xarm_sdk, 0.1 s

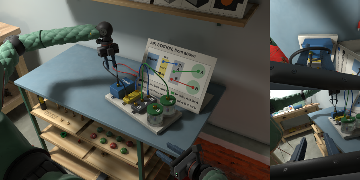R 471 -375 177, 13 98 -12, 99 -13 0, 44. L 785 217 165, -7 -16 -99, 93 -37 -1, 28. Base. Camera -58 -732 941, 59 54 -60, 65 -76 -5
right.set_servo_cartesian([470.6, -374.8, 177.2, 179.3, -82.9, 83.3])
right.set_gripper_position(342)
left.set_servo_cartesian([785.4, 217.5, 164.7, -179.3, 9.9, 68.4])
left.set_gripper_position(215)
base.move(0.0, 0.0, 0.0)

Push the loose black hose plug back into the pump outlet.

right.set_servo_cartesian([470.7, -375.0, 177.0, 179.1, -82.9, 83.5])
left.set_servo_cartesian([842.1, 235.6, 154.1, -180.3, 15.8, 77.7])
left.set_gripper_position(191)
base.move(0.1, -0.2, 0.0)
